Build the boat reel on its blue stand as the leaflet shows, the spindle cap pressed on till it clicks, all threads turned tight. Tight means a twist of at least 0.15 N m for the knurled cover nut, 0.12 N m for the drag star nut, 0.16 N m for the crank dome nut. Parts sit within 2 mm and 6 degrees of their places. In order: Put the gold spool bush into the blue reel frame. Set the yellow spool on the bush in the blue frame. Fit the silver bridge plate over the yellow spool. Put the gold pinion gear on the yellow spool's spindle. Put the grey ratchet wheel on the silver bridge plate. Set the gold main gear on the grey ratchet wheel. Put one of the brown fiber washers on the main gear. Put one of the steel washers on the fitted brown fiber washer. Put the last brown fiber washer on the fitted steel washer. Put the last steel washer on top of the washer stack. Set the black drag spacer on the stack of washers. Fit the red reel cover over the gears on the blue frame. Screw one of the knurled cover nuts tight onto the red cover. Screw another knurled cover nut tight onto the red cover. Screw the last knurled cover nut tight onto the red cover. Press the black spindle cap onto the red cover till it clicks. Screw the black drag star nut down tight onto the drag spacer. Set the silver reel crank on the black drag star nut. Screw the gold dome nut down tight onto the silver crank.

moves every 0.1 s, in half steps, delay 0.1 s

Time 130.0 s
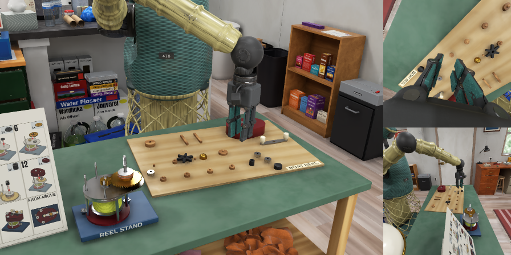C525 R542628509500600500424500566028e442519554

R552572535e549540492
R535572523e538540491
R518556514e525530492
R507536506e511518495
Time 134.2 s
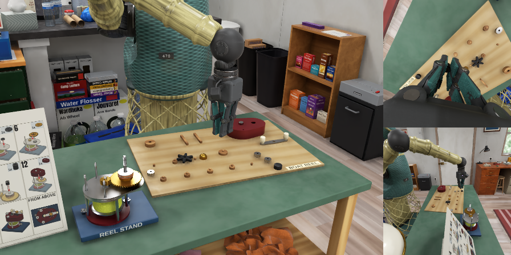C525 R520615494500600500425500566010e422515554

R414462441e444496504
R414462441e446500503
R414462441e449500504
R414466441e453502503
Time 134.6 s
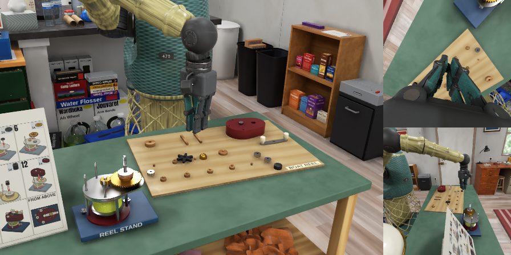C525 R501607481500600500425500566010e410515555

R414468439e457504503
R411474438e459508502
R411480438e462514500
R411492438500498500500e465520497
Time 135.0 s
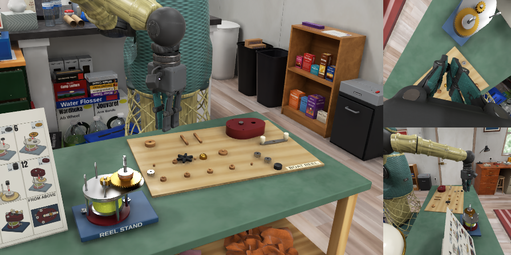C525 R484601470500600500425500566010e403516555

R412506440e471524494
R428530450e476532491
R444548462e481534489
R470548479e489530490
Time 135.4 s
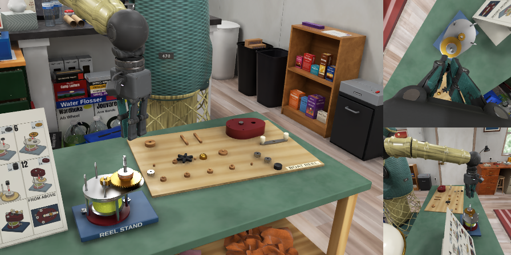C525 R464604457500600500424500565010e396524553

R489534492498500501500
R500518500
hold
hold
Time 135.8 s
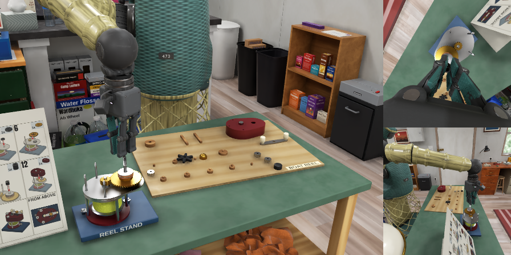C525 R461610455500600500424500565010e395526552

hold
R501500502
R501502502
R501504502
R501506502
